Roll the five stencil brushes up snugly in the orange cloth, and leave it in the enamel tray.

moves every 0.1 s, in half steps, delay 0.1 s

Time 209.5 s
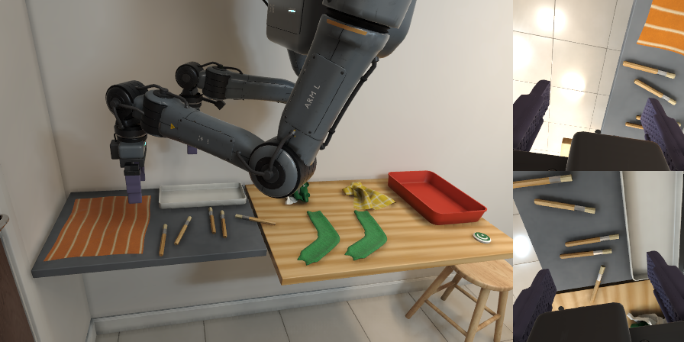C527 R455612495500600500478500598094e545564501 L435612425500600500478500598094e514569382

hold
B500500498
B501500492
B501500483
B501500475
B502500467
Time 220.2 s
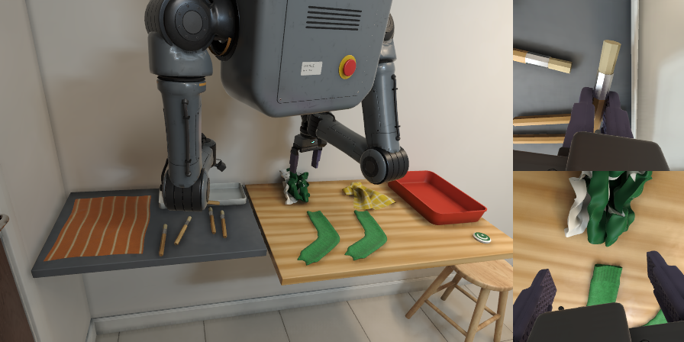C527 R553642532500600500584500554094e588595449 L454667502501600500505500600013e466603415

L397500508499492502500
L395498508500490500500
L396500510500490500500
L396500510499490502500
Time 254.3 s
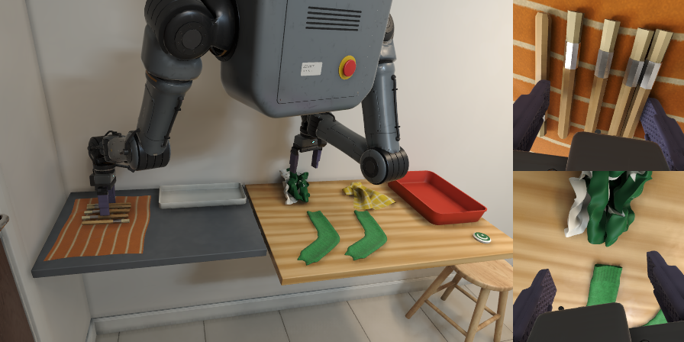C527 R553642532500600500584500554094e588595449 L383675495504598480481520596094e438593442

L504500472
L506500473
L505506483508500502500
L502510494520500504500
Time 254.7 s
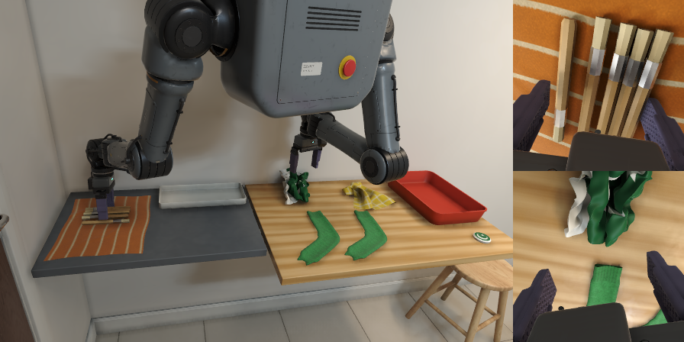C527 R553642532500600500584500554094e588595449 L384676488504598481481520596094e442597435

L500512500525500506500
L500512500525500506488
L499508502518500503500
L499502504508500502476
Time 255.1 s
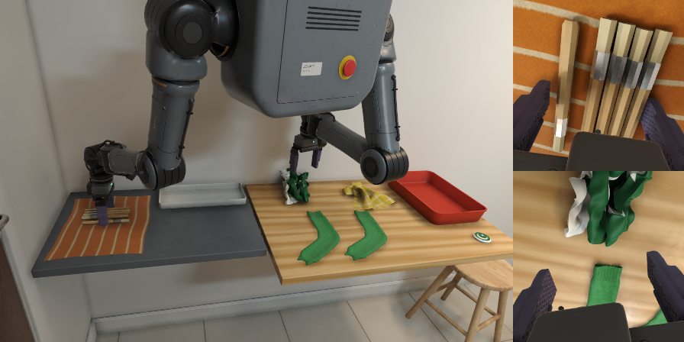C527 R553642532500600500584500554094e588595449 L385678488501600497480503598094e449599432

L499500502
L501502498500500500475
hold
L499502502500500500483
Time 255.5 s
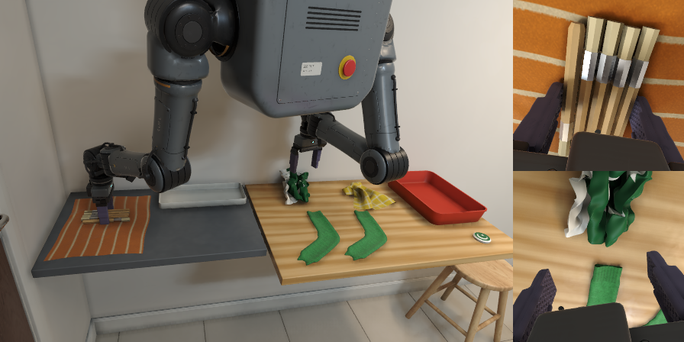C527 R553642532500600500584500554094e588595449 L385678488500600500481500598068e451600432

hold
L501500498500500500490
L501500498
L499502502500500500497
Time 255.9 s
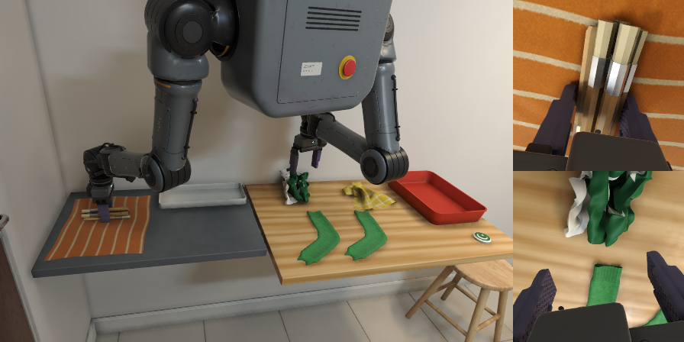C527 R553642532500600500584500554094e588595449 L385678488500600500481500598045e451600432

hold
L501500498500500500514
hold
hold
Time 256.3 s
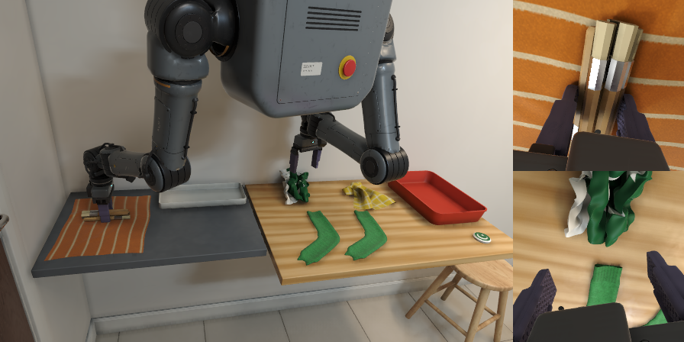C527 R553642532500600500584500554094e588595449 L385679488500600500481500598042e451600432

hold
hold
hold
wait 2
R478504483500490500460 L500488500
